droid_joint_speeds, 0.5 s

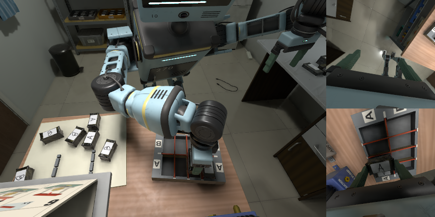R joints 134 16 -86 65 -85 99 -20, 631 -106 95, -1 0 -100, -93 36 1, 73. L joints 161 54 -90 103 -62 112 -125, 449 294 248, 0 0 -100, 0 -100 0, 110. Torso joints 265. Base. Camera 810 -266 595, -63 19 -76, 29 96 0

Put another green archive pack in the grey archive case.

[-0.02, -0.04, -0.01, -0.03, -0.01, -0.02, -0.01, 0.36, 0.00, 0.00, 0.00, 0.00, 0.00, 0.00, -0.01, 0.00, 0.000, 0.000, 0.000, 0.000]
